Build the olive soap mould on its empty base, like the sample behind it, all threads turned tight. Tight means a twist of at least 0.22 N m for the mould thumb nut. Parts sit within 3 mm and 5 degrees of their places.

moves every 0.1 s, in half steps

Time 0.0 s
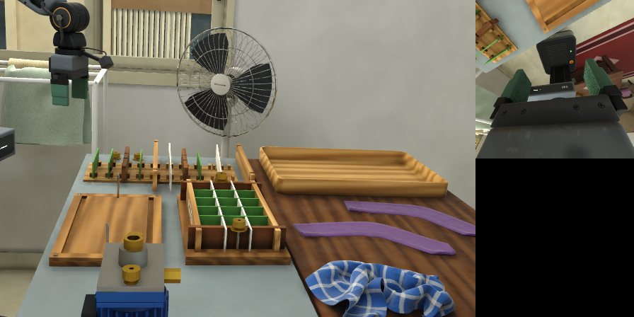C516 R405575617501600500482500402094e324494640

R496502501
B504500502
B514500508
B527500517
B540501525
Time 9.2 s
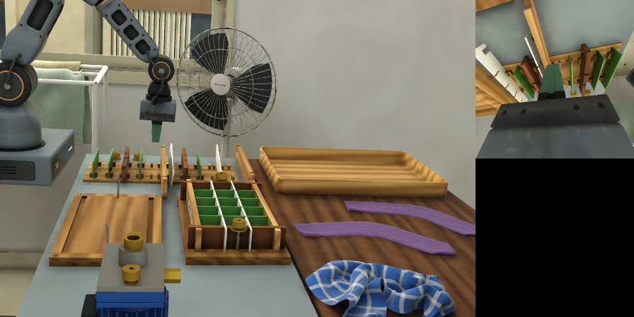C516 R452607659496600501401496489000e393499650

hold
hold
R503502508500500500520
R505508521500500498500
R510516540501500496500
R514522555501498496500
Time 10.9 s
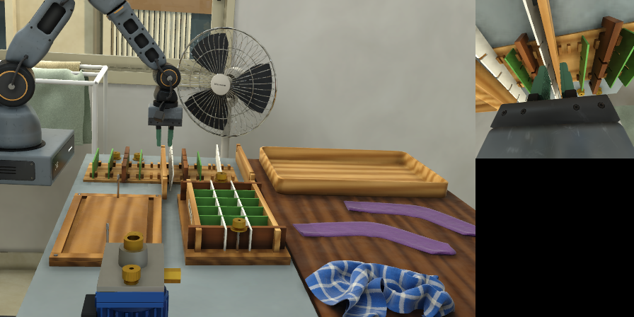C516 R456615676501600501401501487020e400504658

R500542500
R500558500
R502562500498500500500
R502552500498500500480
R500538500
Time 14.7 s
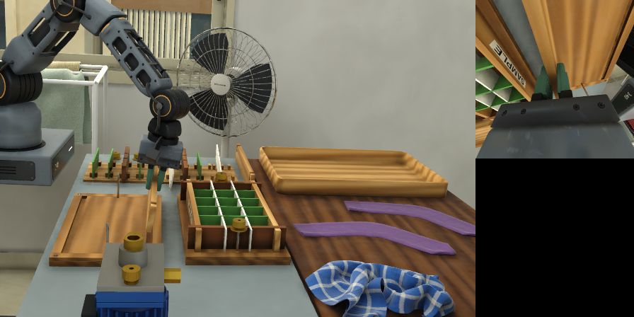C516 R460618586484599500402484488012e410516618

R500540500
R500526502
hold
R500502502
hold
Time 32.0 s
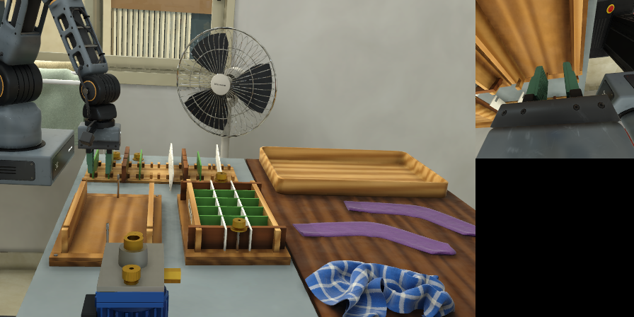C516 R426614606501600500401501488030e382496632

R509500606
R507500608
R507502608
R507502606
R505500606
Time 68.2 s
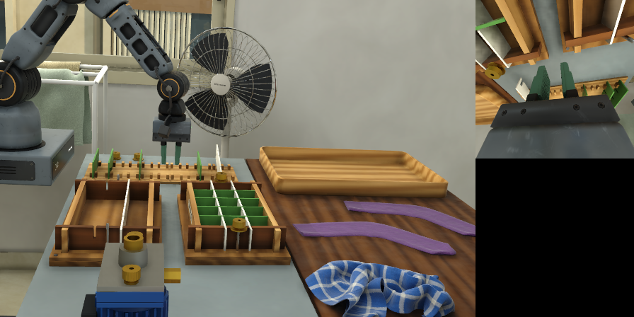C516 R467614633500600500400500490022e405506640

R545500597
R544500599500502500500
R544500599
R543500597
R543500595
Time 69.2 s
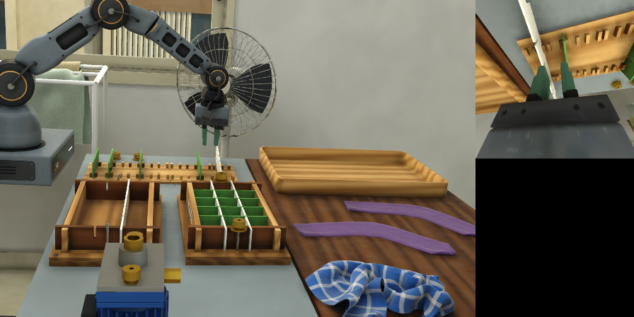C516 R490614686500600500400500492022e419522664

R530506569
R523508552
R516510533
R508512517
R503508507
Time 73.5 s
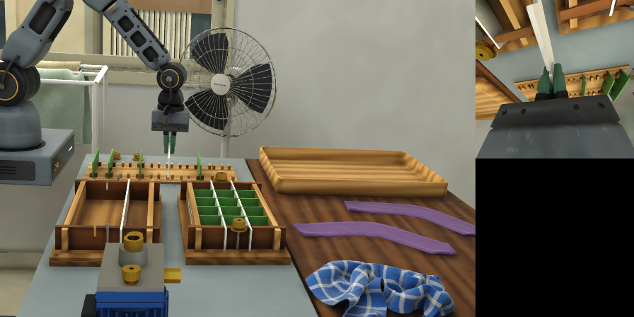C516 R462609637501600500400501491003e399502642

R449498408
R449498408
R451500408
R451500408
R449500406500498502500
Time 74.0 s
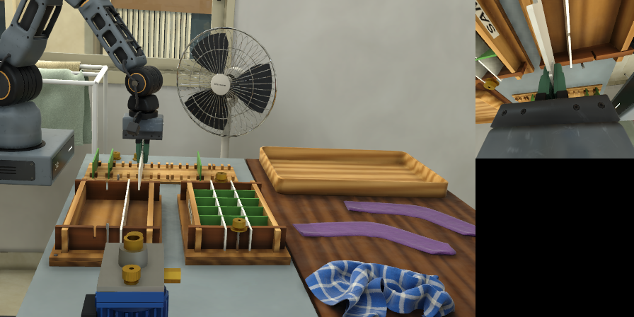C516 R450609614501600501401501490003e392499633

R449500406
R451500406
R452500410498498500500
R457508419
R465518432
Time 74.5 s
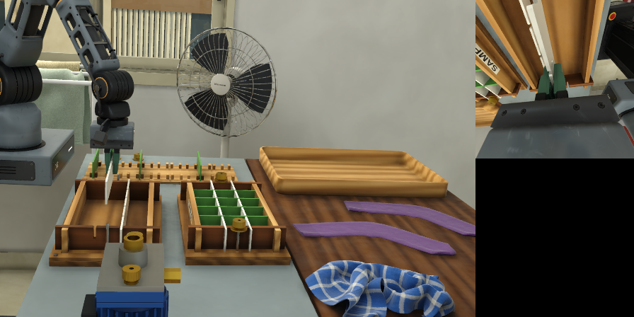C516 R435610588501600500401501488003e387500624

R478534456
R489544478
R497536492
R501524496
hold
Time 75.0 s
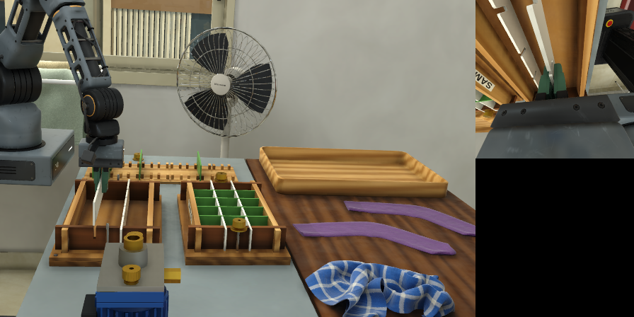C516 R431619581500600500401500488003e391503618

R502502500
hold
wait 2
R500502502
R500504502
R500508502
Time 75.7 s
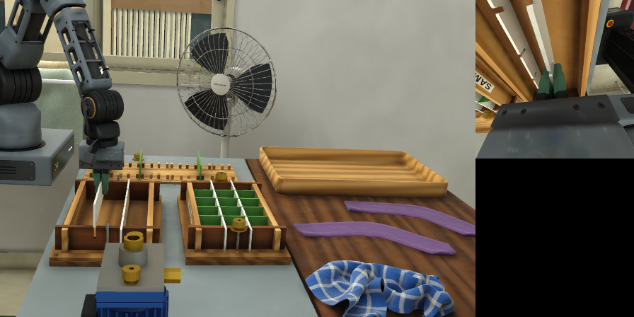C516 R431619582500600500401500488003e391504618

R498510502
R500510500
R500510500
R500510500
R500510500
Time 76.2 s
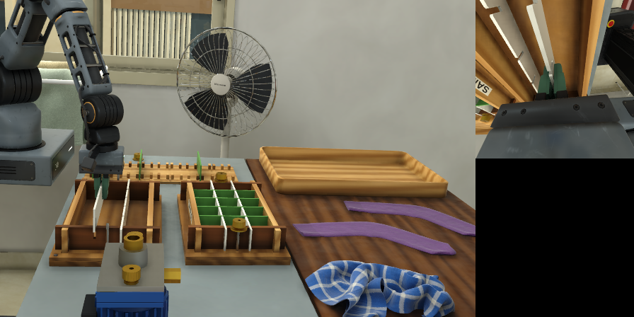C516 R431622582500600500401500488003e393505616

R500510500
R500510500
R500510500
R500510500
R500510500
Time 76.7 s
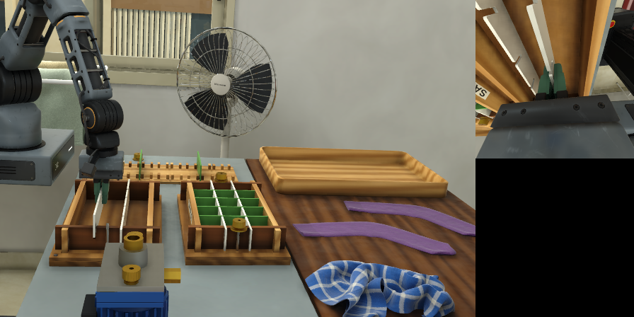C516 R431625582500600500401500488003e394506615

R500510500
R500510500
R500510500
R500510500
R500510500
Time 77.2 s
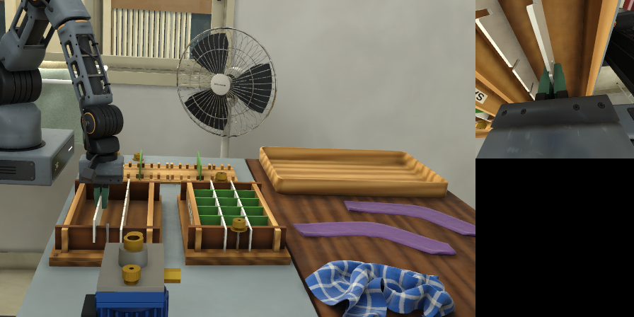C516 R431628582500600500401500488003e396508614

R500510500
R500510500
R500510500
R500510500
R500510500
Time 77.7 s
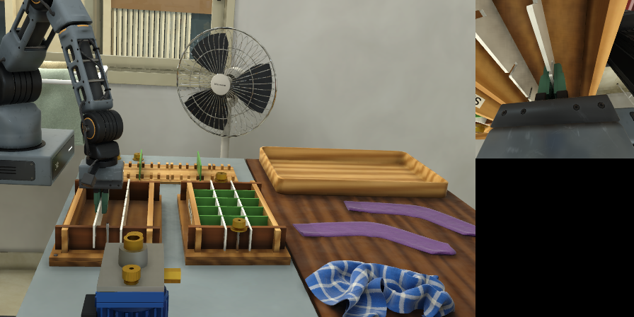C516 R431631582500600500401500488003e397509612

R500510500
R500510500
R500510500500500500519
hold
R500502500
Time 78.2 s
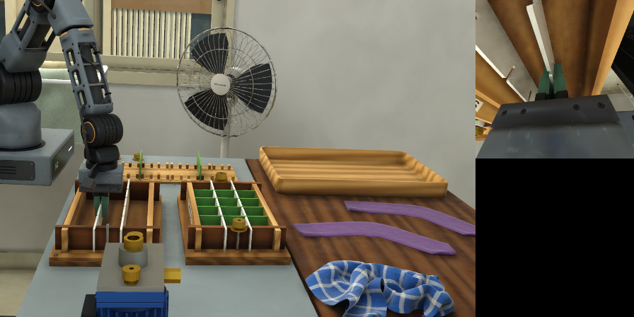C516 R431633582501600500401500488003e398511611

hold
hold
hold
hold
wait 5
R500488500
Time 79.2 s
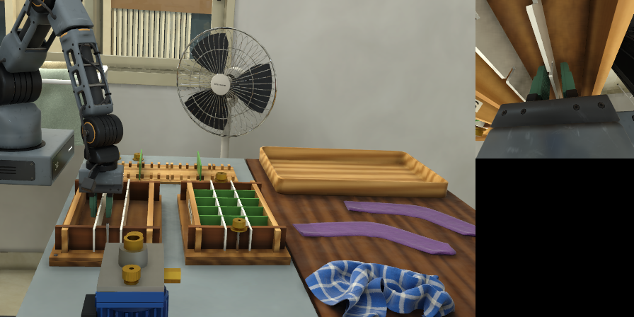C516 R431633582500600500401500488022e398511611

R500474500
R500452500
R501434504
R505428519
R510436540
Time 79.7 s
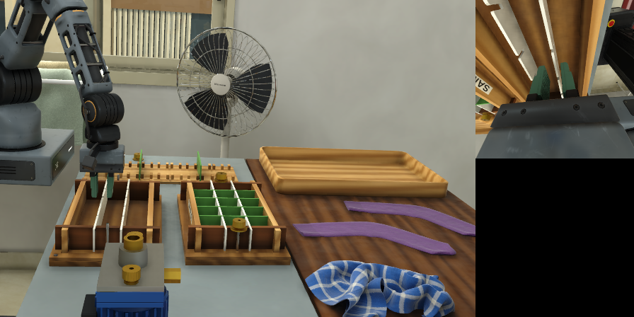C516 R432620583501600500401501488022e391503618

R516458569
R519480592
R519496604
R515500605
R511502609
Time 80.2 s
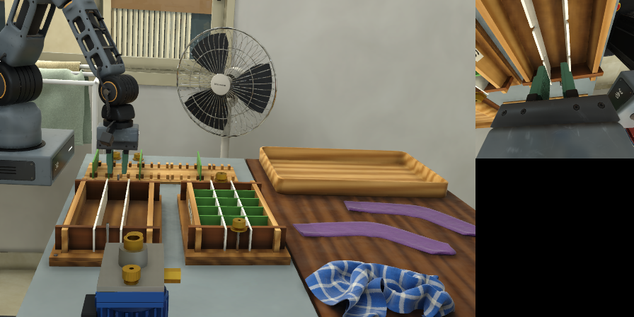C516 R436614604500600500401500488022e388498632

R506502610
R500500611
R494500608
R489502607
R483502607
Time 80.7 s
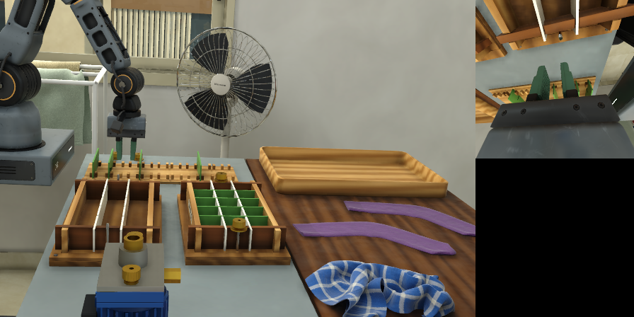C516 R436614637500600500401500488022e385496643

R477500606
R470502607
R465502604
R459500603
R453500598
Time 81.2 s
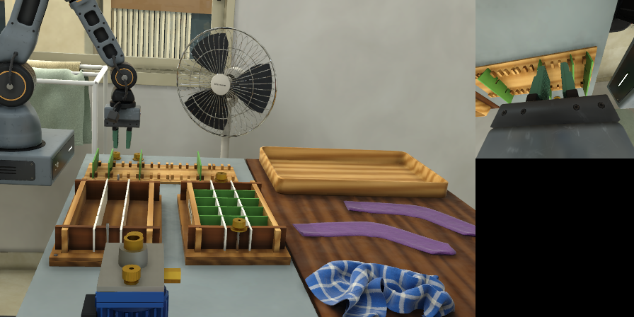C516 R428614662500600500401500488022e380494652

R450502598
R444502595
R440502590
R439502584
R440504578
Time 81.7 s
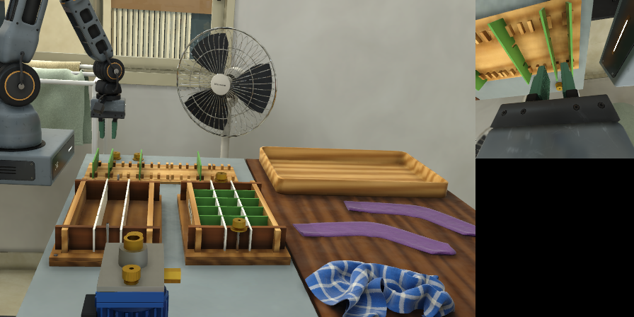C516 R412614689501600500401501488022e375494658

R448512563
R461520547
R478522527
R490518511
R498510502
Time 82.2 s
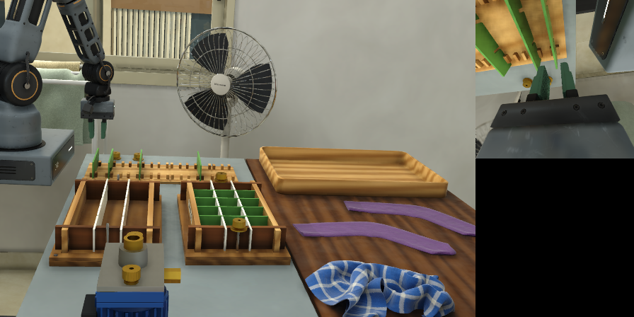C516 R403618700500600500401500488022e375496665

R500504500500500500500
hold
hold
R500510500
R500522500
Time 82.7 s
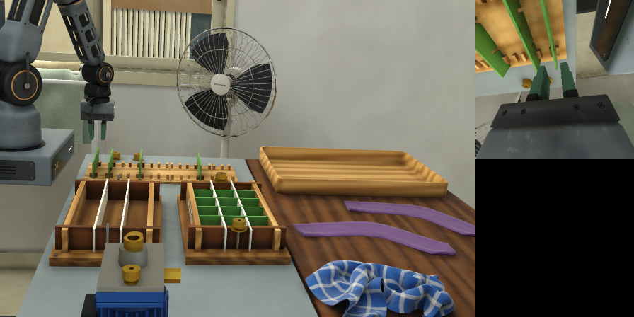C516 R403619700500600500401500488022e376496667

R500540500
R500554500
R500558500
R500552500500500500478
R500536500
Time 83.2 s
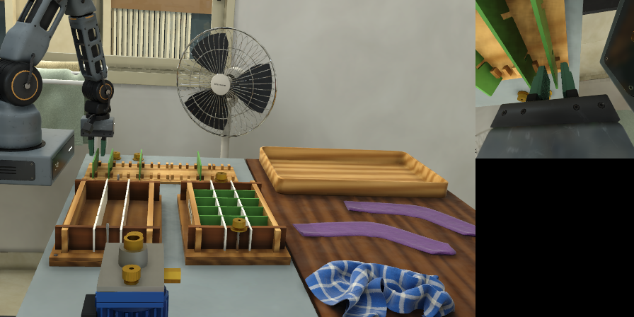C516 R403633700500600500401500488022e385503678

R500522500
R500510500
hold
hold
hold
hold
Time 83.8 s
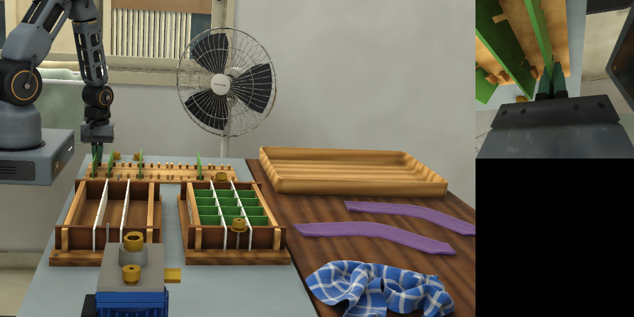C516 R403636700500600500401500488003e387505680

R500488500
R500474500
R500450500
R500430498
R505414493500498500500
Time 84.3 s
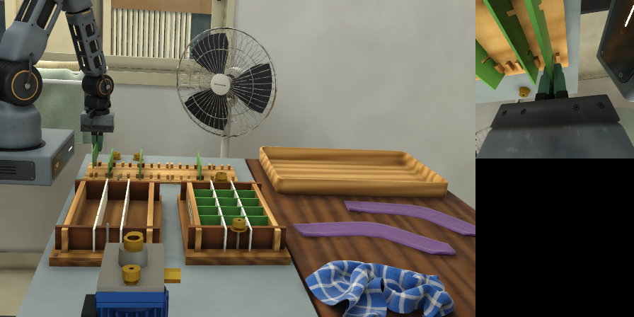C516 R403626700500600500401500488003e380499672

R512410484500496500500
R531426464500488500500
R549452442498480500500
R561476426498474502500
R567492417498470500500
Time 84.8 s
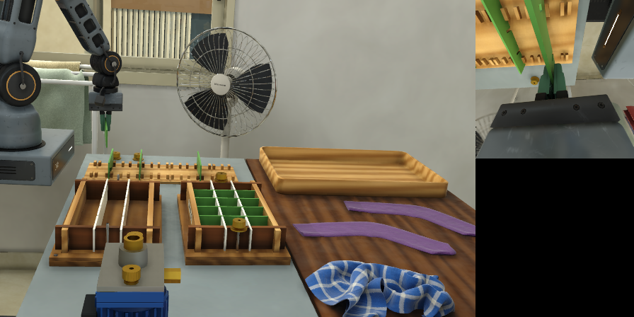C516 R413609688500600501403500475003e371493655

R565500410498470500500
R560502408496468499500
R556502403496468499500
R555502401498466498500
R549502400498466498500
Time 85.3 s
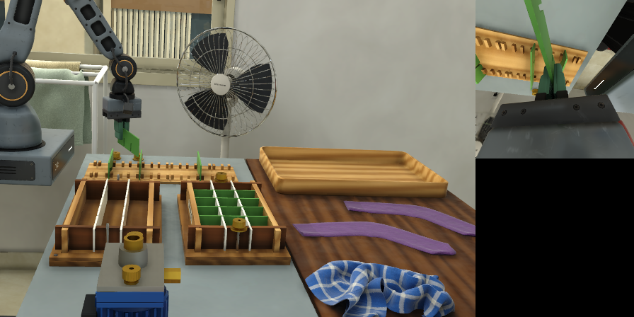C516 R428609664501600500415501448003e376493650

R543502397496466499500
R537502396496466499500
R534502392498464500500
R526502391498466498500
R520502392498466498500
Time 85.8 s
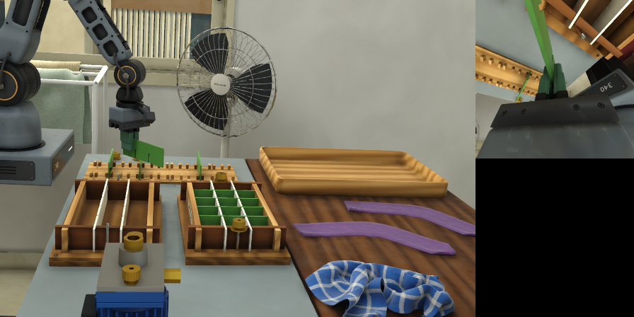C516 R438609636502600499436501423003e382495643

R514502391498464500500
R510502388498464500500
R504502387498466498500
R498502389498466498500
R492502390498466498500
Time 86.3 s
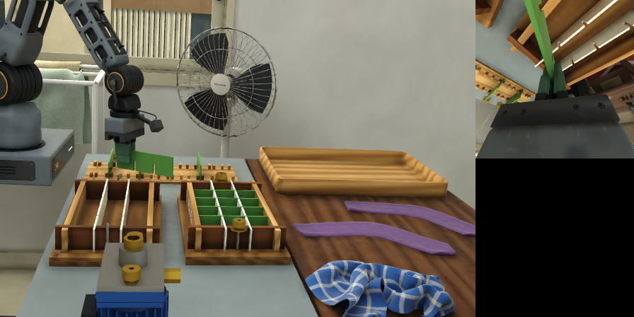C516 R440609607504600500463501407003e386497633

R486502389498466500500
R479502390498468500500
R475502391498468498500
R471502393498468498500
R468504396498470498500
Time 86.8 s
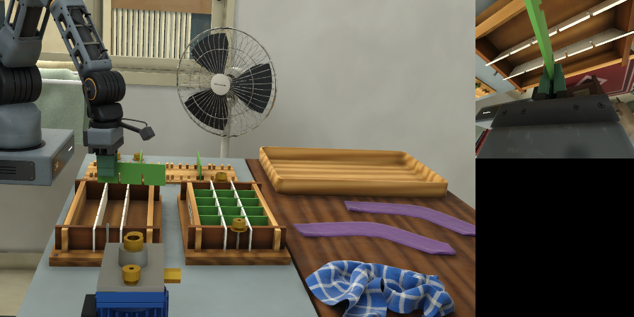C516 R434609578505600500493500400003e387501620

R467510404498472500500
R470520417498476500500
R478536444500484500500
R488546470500492500500
R496540487498496500500
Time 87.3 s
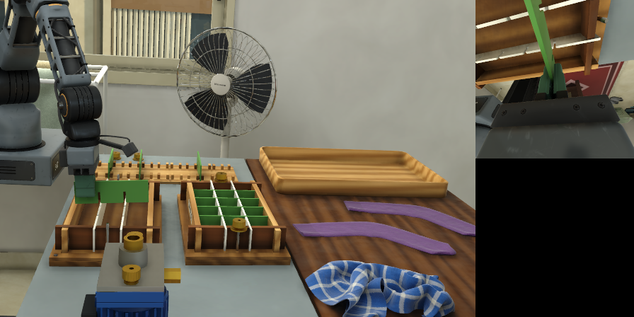C516 R428616560506600501511500401003e388507608

R499526496
R500512500
hold
hold
hold
R500502500
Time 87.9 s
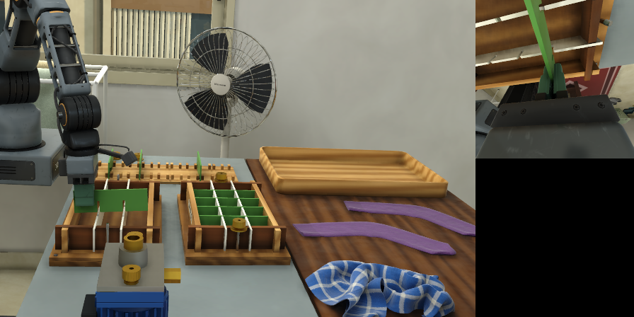C516 R427619559506600500512499401003e389508607

hold
R500504500
R500504500
R500504500
R500506500
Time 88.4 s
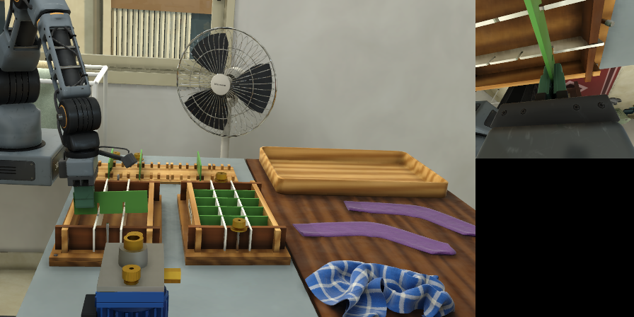C516 R427620559506600500512499401003e389509606

R498508500
R496508499
R496506499
R498506500
R500508500499500504500
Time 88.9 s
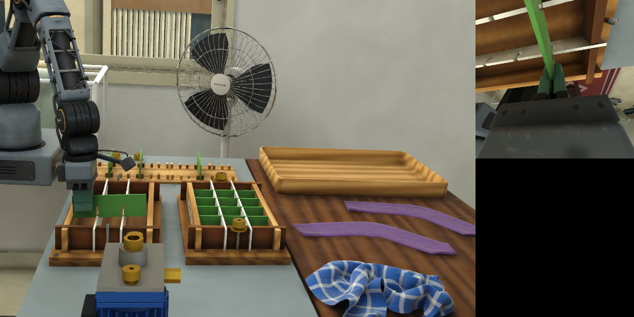C516 R427622559506600500512499401003e390510605

R500508500499500506500
R502508502499500506500
R502508500499500504500
R502508500499500504500
R502510500
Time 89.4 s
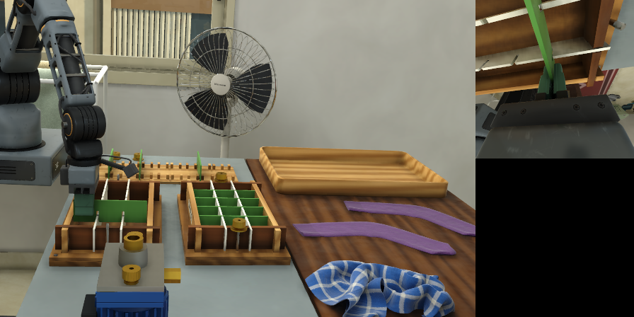C516 R427625559501600499512499401003e392511604

R500510502
R500510500
R500510500
R500510500
R500510500
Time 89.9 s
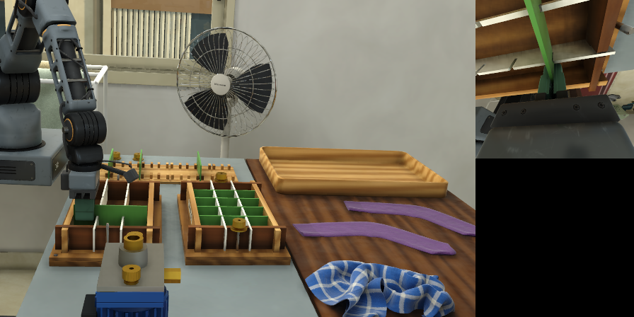C516 R427627559501600499512499401003e393513603

R500512500
R500512500
R500510500
R500510500
R500510500
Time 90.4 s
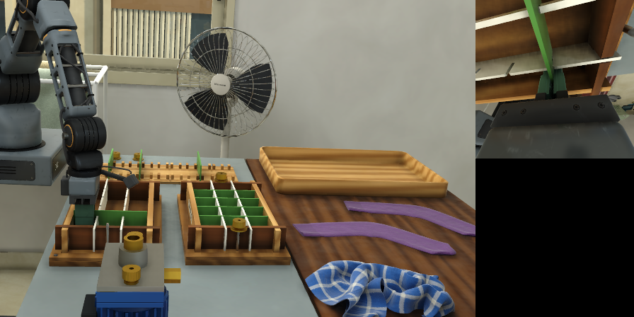C516 R427631559501600499512499401003e394514602

R500510500
R500510500
R500510500
R500510500
R500508500500500500519
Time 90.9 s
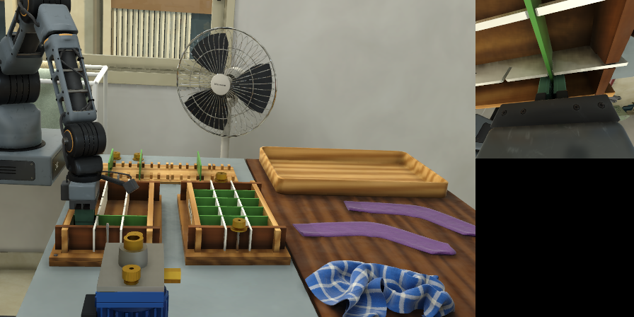C516 R427633559501600499512499401003e395516601

R500504500
hold
R500502500
hold
hold
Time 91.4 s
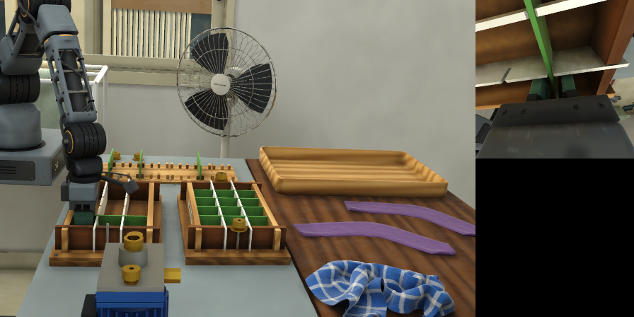C516 R427633559501600499512499401022e395516600

hold
hold
hold
hold
R500490500
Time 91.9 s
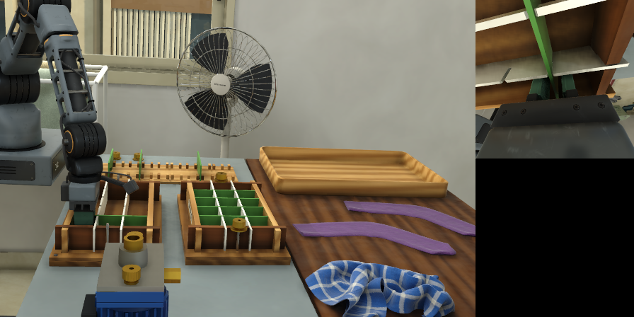C516 R427633559501600499512499401022e395516601

R500476500
R500454500
R500436502
R504430515500496500500
R508434531502490500500
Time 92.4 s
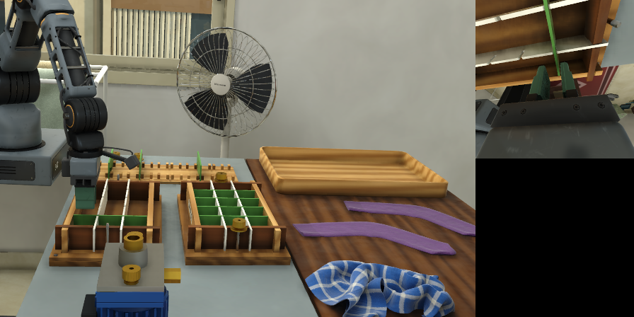C516 R428619561501600499514499401022e391509607

R514454559502480500500
R521476582500472500500
R523492596500468500500
R520500600500466500500
R516500601500464500500
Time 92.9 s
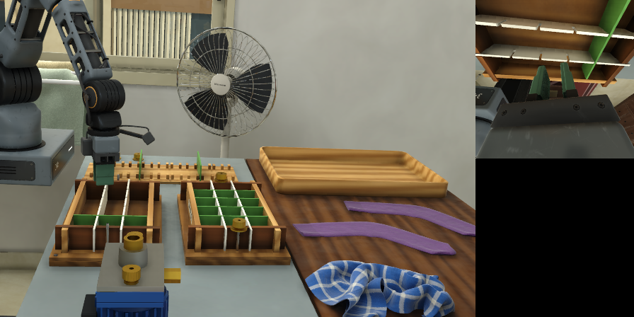C516 R432614582501600499538499407022e389501620

R513500605502464500500
R509500606502464500500
R507500606502464500500
R503500604500464500500
R499502605500464498500
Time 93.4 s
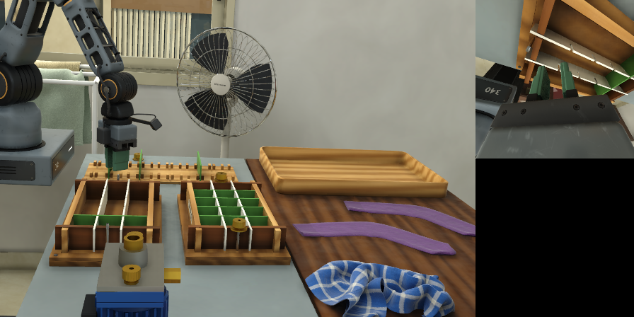C516 R434614610500600500566499425022e386497633

R495500604502464498500
R493500606502462500500
R489500605502462500500
R485500603502464500500
R483500603502464500500
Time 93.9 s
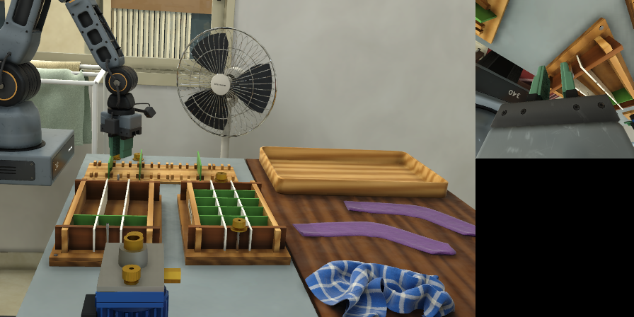C516 R431613641501600500589499455022e382495643

R479500604500464500500
R475500603500464500500
R473500601502464500500
R469502601502464500500
R466500598502466500500
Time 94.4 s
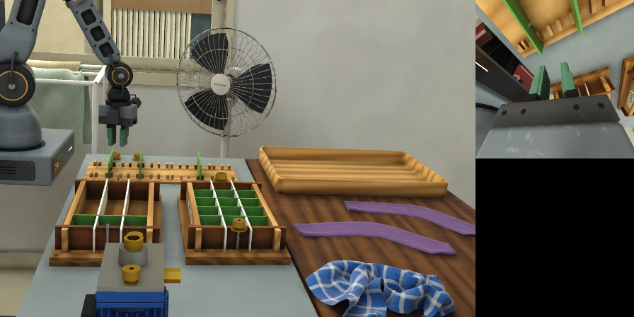C516 R425614666501600500599499484022e378494652

R464500594502468500500
R468504584502470500500
R472512569502476500500
R478520551502482500500
R488520529502490500500
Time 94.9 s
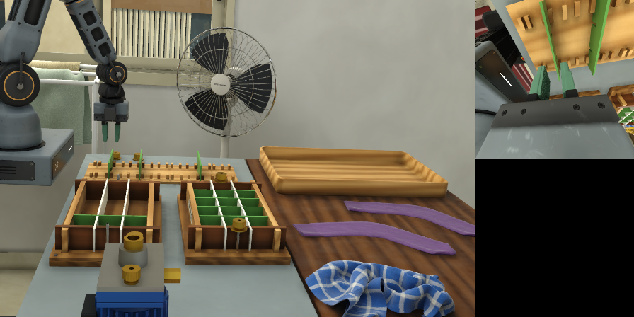C516 R416616686501600500600499509022e378495659

R496518512
R499510504
R500504502500498500500
hold
hold
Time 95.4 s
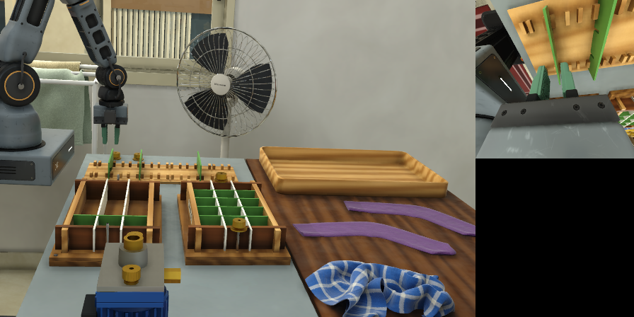C516 R415618688501600501599499512022e380496661

R502510500
R500522500
R500542500
R500556500
R500558500
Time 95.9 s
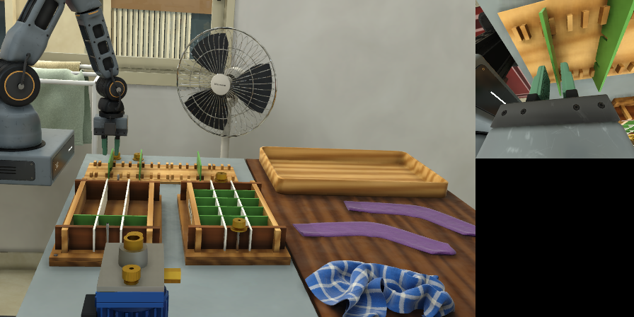C516 R415627688501600501599499512022e387499667

R500552500500500500478
R500536500
R500522500
R500510500
hold
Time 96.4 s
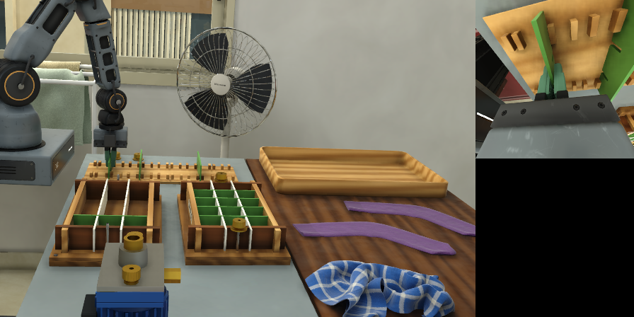C516 R415636688501600500599499512004e395505672

hold
hold
hold
R500488500
R500474500
R500450498
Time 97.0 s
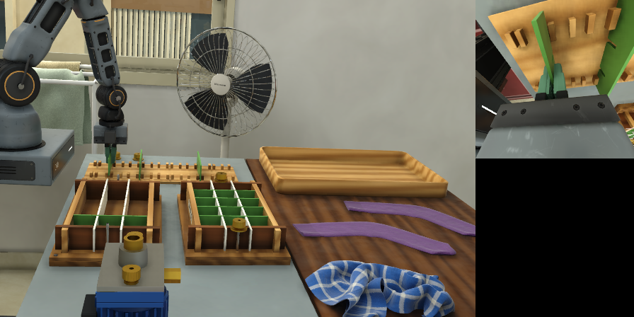C516 R415632688501600500599499512003e392503671

R500430498
R503412494500504500500
R508408485500508500500
R520424460500516502500
R529452438500526502500
